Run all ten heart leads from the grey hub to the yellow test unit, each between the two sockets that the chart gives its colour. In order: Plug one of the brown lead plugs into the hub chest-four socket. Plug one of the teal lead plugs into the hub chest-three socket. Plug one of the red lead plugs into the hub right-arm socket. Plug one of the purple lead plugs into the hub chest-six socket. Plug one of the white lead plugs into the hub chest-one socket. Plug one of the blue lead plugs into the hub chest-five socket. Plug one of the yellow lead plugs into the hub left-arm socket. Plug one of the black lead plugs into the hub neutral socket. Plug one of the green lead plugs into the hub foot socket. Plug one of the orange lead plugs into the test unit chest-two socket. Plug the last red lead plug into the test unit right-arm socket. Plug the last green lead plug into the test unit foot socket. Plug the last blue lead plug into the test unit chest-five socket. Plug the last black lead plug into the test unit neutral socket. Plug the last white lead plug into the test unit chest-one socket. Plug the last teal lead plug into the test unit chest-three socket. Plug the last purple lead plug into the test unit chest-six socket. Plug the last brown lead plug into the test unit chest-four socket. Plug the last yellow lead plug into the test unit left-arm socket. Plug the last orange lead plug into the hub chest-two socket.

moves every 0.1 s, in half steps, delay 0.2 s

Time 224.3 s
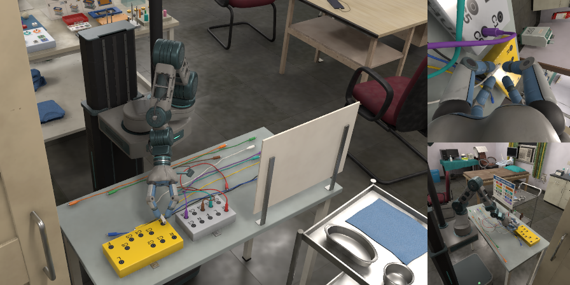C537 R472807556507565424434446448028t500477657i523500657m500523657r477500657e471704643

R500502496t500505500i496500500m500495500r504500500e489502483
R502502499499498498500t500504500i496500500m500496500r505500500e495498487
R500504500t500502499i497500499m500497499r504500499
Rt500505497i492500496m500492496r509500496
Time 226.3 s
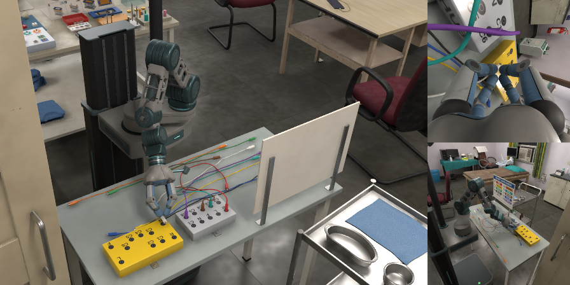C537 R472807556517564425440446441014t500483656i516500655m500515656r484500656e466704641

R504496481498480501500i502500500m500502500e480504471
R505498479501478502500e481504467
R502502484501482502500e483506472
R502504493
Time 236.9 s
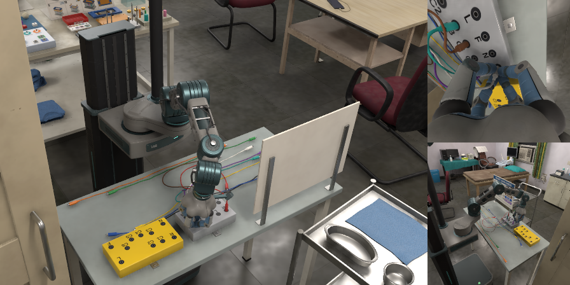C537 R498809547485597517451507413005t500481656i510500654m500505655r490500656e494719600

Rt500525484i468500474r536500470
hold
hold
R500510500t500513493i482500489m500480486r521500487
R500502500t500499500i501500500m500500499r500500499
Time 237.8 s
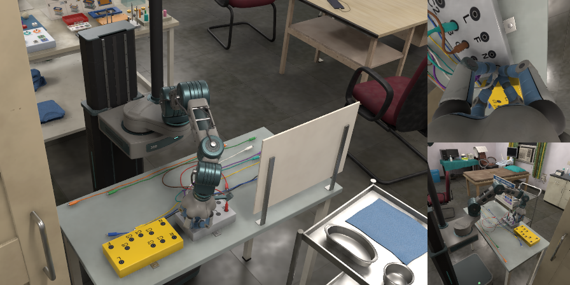C537 R498809547484597517451508413010t500478656i512500654m500508656r487500656e494719600

R498456501486500491500t500487501i516500502m500520501r485500500
R499448503475500484500t500492501m500519501
R498438505464500478500t500498501i510500502r491500501
R496430506459498473500m500506501r495500501
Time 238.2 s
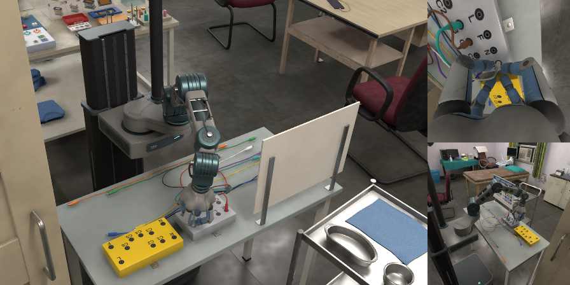C537 R498802547489599510451503413032t500469656i523500656m500521657r477500657e492715605

R495428504459498473500
R491432505462500474500t500504500i497500500m500496500r504500500
R464452505469500480500i496500500m500495500
R429474506473502485500t500504500m500495500r505500500
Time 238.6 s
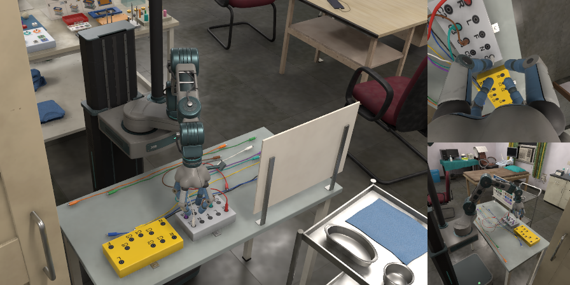C537 R497788547507598481451487414041t500470657i529500657m500529658r470500657e485702625

R394496504470504488500t500504500i496500500m500495500r505500500
R376510507466506490500t500504500i496500500m500495500r505500500
R370522507467506493500t500504500m500495500r505500500
R370532503471506496500t500504500i496500500m500495500r505500500e451508502
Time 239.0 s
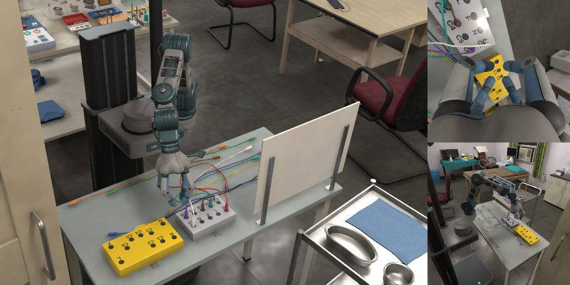C537 R481783548516590459447473419029t500475657i525500657m500523657r476500657e478696638

R375542499479506502500t500504500i496500500m500495500r505500500
R382552500489508504500t500504500m500495500r505500500
R393570494497508503500t500504500i496500500m500495500r505500500
R408584488501506504500t500504500i496500500m500495500r505500500
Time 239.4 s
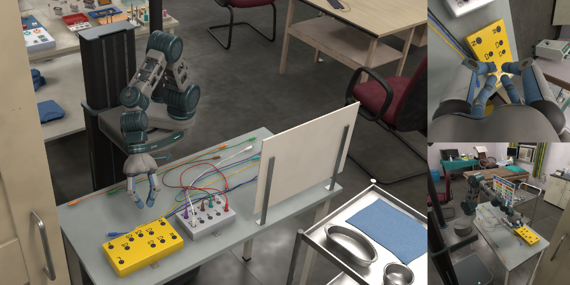C537 R455790548515580443444459428018t500480657i520500657m500517658r482500657e468696640

R440580489t500504500m500495500r505500500
R473566491t500504500i496500500m500495500r505500500
R493538494t500504501i496500501m500494500r505500500
Rt500504500m500494499r506500499
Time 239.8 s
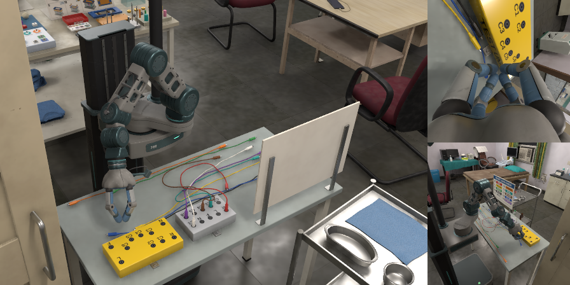C537 R439806546512581442442459430008t500485657i516500657m500512658r488500658e456703629

Rt500505500i495500500r506500499
Rt500506499i494500499
Rt500506499i493500499m500495498
R502514493t500506499i493500499
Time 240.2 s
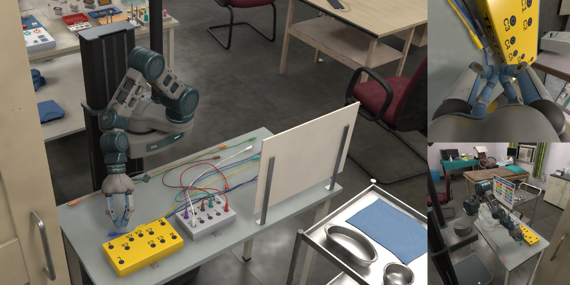C537 R438809546512581442442458430003t500488658i513500658m500511659r489500659e454705626

R504540483t500505497i494500497m500491496r509500496
R505554481t500507496i492500495m500490495r511500495
R502544489r510500495
R498524505i492500496
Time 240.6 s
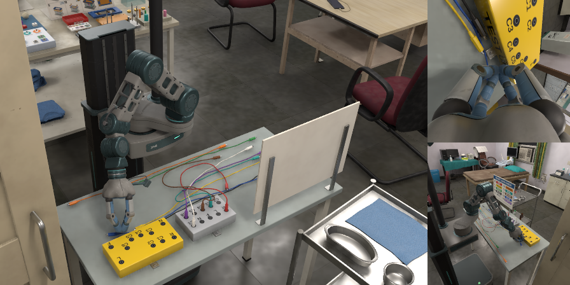C537 R439815544512581442442459430002t500490659i512500659m500511659r489500660e453707623

R495510526t500506497
R493506537e497498525
R491506542t500511494i485500492m500484491r516500491
R493506543t500522486i469500479m500467477r532500477
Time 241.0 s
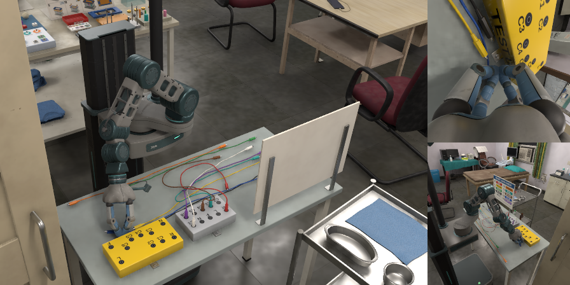C537 R438819546512580442442458430001t500490659i512500659m500510659r490500659e450710621

R492504542t500531477i457500463m500454461r545500461
R495496532t500527480i462500468m500459466r541500466
R499482513t500511491i481500485m500479484r521500484
R500460500t500492498i505500497m500505496r495500496
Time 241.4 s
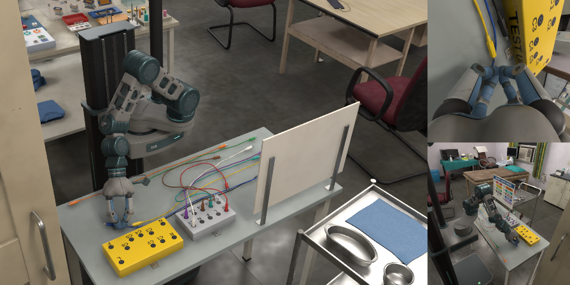C537 R437819554511581442442458430000t500491657i509500658m500509659r491500658e449709626

R499442503t500485500i514500500m500515499r485500499
R498448507i513500501
R500472504
Rt500497501
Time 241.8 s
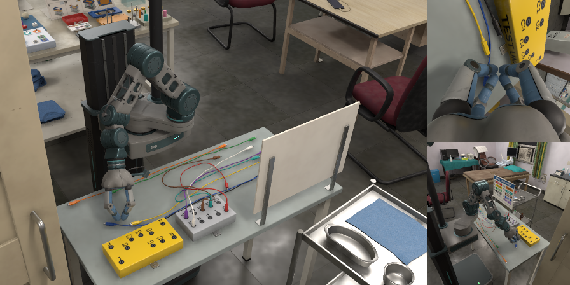C537 R436810555511581442442458430017t500481656i517500656m500517656r483500656e452704630

hold
hold
hold
hold
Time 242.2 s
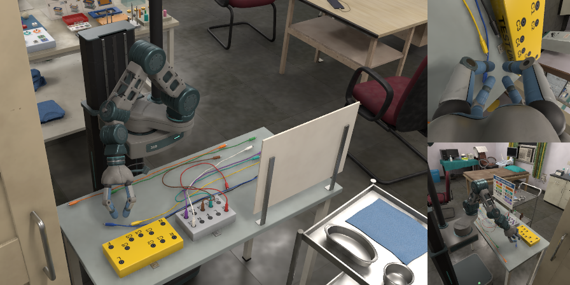C537 R436808555512581442442458430029t500476657i524500657m500524657r476500657e454703632

hold
hold
hold
hold
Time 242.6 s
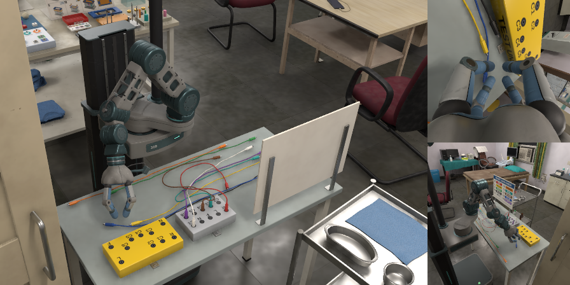C537 R436808555512581442442458430029t500476658i524500657m500524658r476500657e454703632

hold
hold
hold
hold
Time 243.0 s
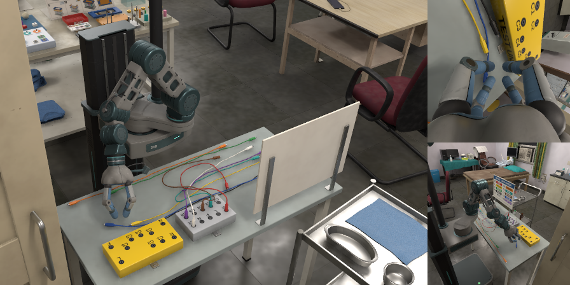C537 R437808555512581442442458430029t500476658i524500657m500524658r476500657e454703632

hold
hold
hold
hold
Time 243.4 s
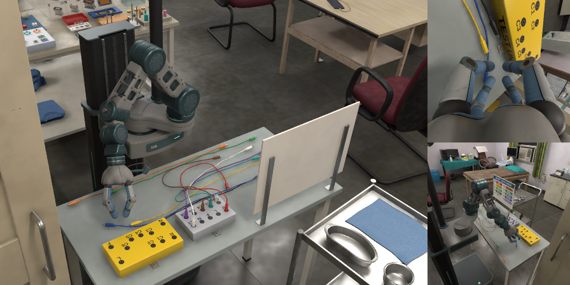C537 R437808555512581442442458430029t500476658i524500657m500524658r476500657e454703632

hold
hold
hold
hold
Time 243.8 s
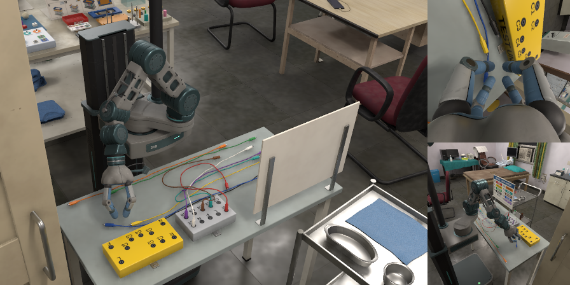C537 R437808555512581442442458430029t500476658i524500657m500524658r476500657e454703632

hold
hold
hold
hold
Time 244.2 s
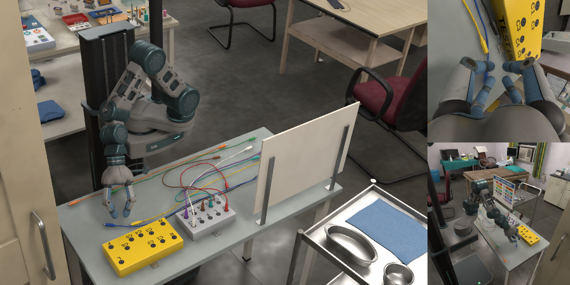C537 R437808555512581442442458430029t500476658i524500657m500524658r476500657e454703632

R500500500500502500500
R500496500504514500500
R502494499509526501500
R504492500511540502500
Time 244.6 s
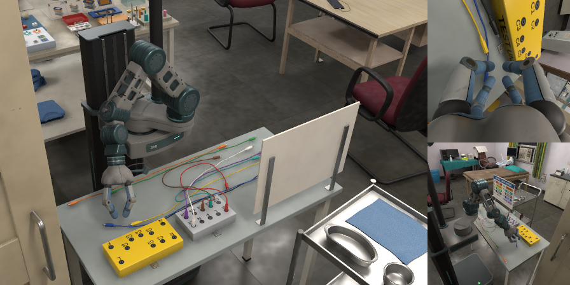C537 R436808555511581442441459431029t500476658i524500657m500524658r476500657e454703632

R504494500514550503500
R505494502512556504500
R505492502508556505500
R503492503505556509500
